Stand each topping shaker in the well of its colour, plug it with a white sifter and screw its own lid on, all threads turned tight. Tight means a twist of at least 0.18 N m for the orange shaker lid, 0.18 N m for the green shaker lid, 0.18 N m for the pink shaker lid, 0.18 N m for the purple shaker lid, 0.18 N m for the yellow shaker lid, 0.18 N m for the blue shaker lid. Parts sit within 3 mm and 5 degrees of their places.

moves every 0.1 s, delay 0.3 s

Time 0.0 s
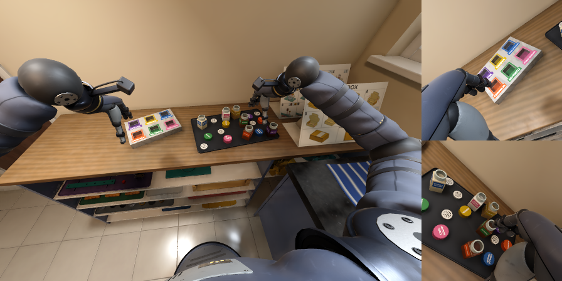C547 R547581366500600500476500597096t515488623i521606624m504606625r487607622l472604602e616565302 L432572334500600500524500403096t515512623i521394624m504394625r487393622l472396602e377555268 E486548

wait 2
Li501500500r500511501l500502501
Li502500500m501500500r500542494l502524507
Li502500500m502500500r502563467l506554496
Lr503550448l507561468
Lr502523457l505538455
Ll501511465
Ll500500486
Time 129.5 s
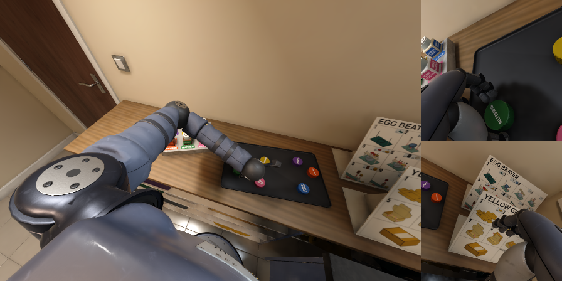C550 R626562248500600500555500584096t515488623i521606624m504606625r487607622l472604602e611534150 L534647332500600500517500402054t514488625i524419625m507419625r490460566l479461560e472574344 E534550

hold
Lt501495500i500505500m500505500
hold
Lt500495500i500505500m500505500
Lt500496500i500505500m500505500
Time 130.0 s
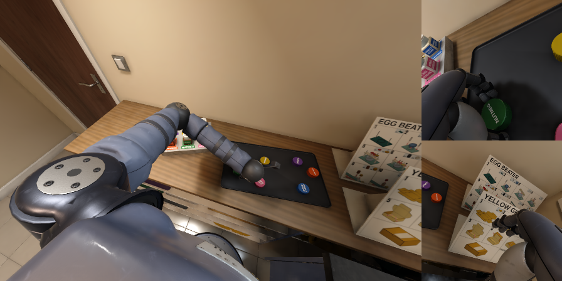C550 R626562248500600500555500584096t515488623i521606624m504606625r487607622l472604602e611534150 L534648332500600500517500402054t514488625i524419625m507419625r490460566l479461560e472575343 E534550

Lt500496500i500505500m500505500
Lt500496500i500505500m500505500
Lt500496499i499502499m500502499
Lt501484497i499506499m500506498r500500498l500500498
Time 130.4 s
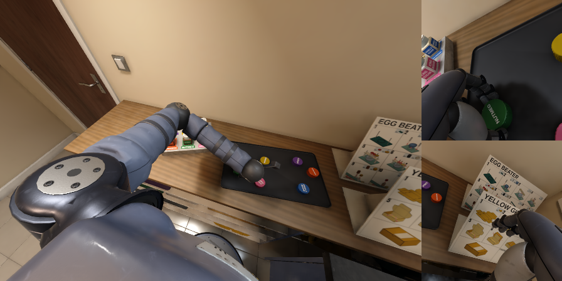C550 R626562248500600500555500584096t515488623i521606624m504606625r487607622l472604602e611534150 L534648332500600500517500402042t515483625i524426625m506426625r490460566l479461560e472575343 E534550

Lt502474493i498511497m499510496r500500497l501500497
Lt502471492i498514497m499513496
L498495501500498500500i498516496m499514495r500500497l501499497
L494487503500495500500r500500497
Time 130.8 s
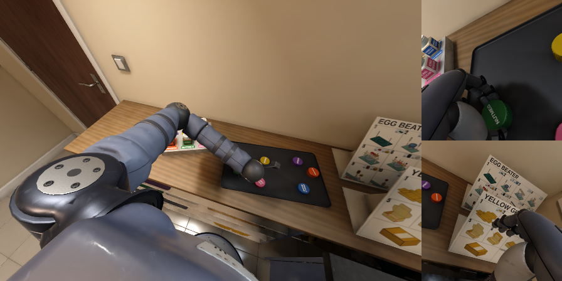C550 R626562248500600500555500584096t515488623i521606624m504606625r487607622l472604602e611534150 L534648332500600500517500402039t515481624i524427625m506427625r490460565l478461559e472575343 E534550

L486480509500491500500l500500498e489488506
L475478516500485500500m501514496r500500497l500500498
L465478522500481500500
L456479528499480500500t502472492r500499497l500499498
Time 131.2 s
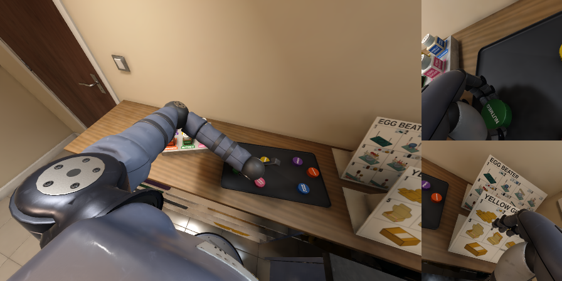C550 R626562248500600500555500584096t515488623i521606624m504606625r487607622l472604602e611534150 L532644333501600500523500403037t515480624i524428625m505428625r490460561l479460555e471574344 E534550

L451481531499480500500e454485504
L449483532500481501500e454484501
L450483532500481501500r500499498l500499498e455484498
L451484532500480501500e456485495
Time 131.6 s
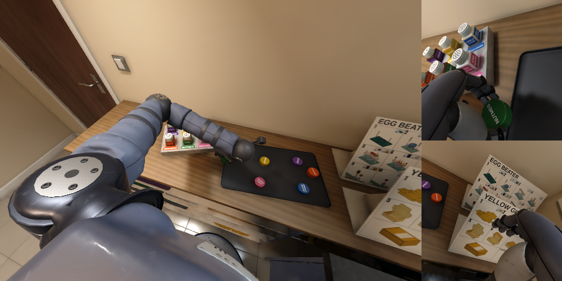C550 R626562248500600500555500584096t515488623i521606624m504606625r487607622l472604602e611534150 L516635343501600500549499413037t515480624i524428625m506428625r490459558l479459553e457569347 E534550

L451484532500480500500e459485492
L451484532500480500500t503472492r499498499
L454485529500481501500
L460487525500481501500
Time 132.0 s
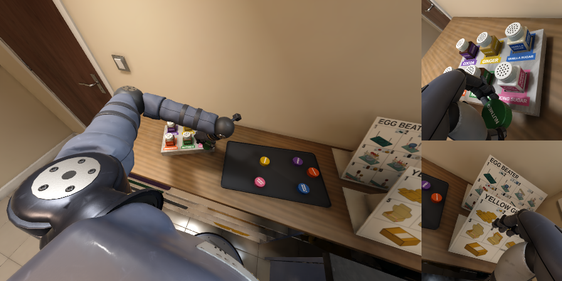C550 R626562248500600500555500584096t515488623i521606624m504606625r487607622l472604602e611534150 L494628358501600500573499431037t515480624i524428625m506428625r490458556l478458551e437562346 E534550

L470490520500482500500
L479494514501485500500
L487498508501491501500
L494503503500496501500
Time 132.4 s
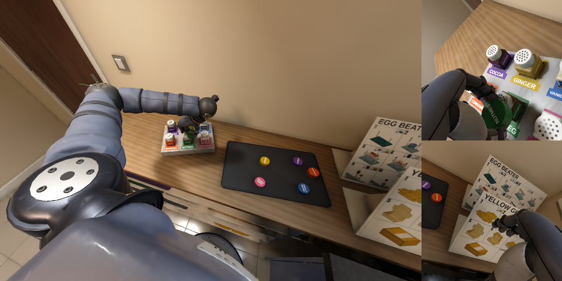C550 R626562248500600500555500584096t515488623i521606624m504606625r487607622l472604602e611534150 L475621370501600499590499456037t515480624i524428625m506428625r490457556l478458551e422557341 E534550

L499505501
L501504500
L501503500
hold
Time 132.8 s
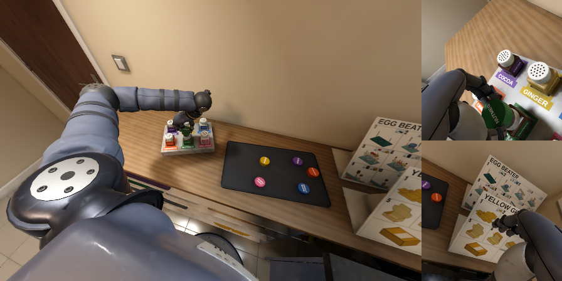C550 R626562248500600500555500584096t515488623i521606624m504606625r487607622l472604602e611534150 L470621373500600500594500467037t515480624i524428625m506428625r490457556l478458551e419557340 E534550

L500501499
hold
hold
hold
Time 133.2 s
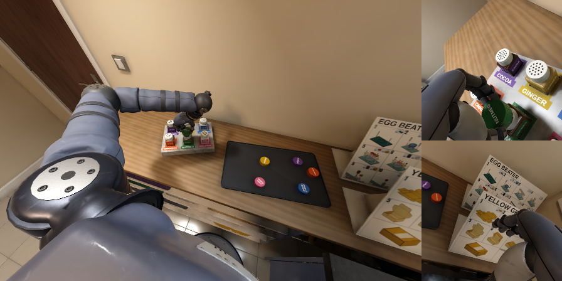C550 R626562248500600500555500584096t515488623i521606624m504606625r487607622l472604602e611534150 L470622373500600500594500467037t515480624i524428625m506428625r490457556l478458551e420557340 E534550

L500501501
L499503501
L499505501
L499506500
L500506500
L500505500
